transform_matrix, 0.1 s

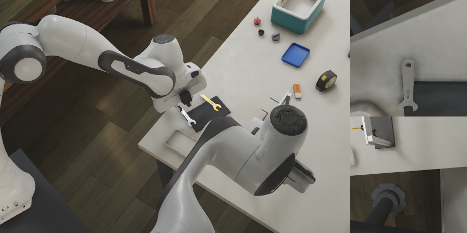R 566 -308 369, 8 10 -99, 10 -99 -9, 80. L 676 131 58, -6 -33 -94, 98 -19 0, 26. Camera 134 -540 1347, 32 43 -84, 73 -68 -7
right matrix: 0.992 0.101 0.080 0.566 0.093 -0.991 0.098 -0.308 0.090 -0.090 -0.992 0.369; gripper: 0.080
left matrix: 0.175 0.982 -0.064 0.676 0.925 -0.187 -0.331 0.131 -0.337 -0.001 -0.941 0.058; gripper: 0.026

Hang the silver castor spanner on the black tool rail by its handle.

right matrix: 0.992 0.101 0.080 0.566 0.093 -0.991 0.098 -0.308 0.089 -0.090 -0.992 0.369
left matrix: 0.174 0.983 -0.064 0.676 0.925 -0.185 -0.331 0.129 -0.337 -0.002 -0.941 0.052
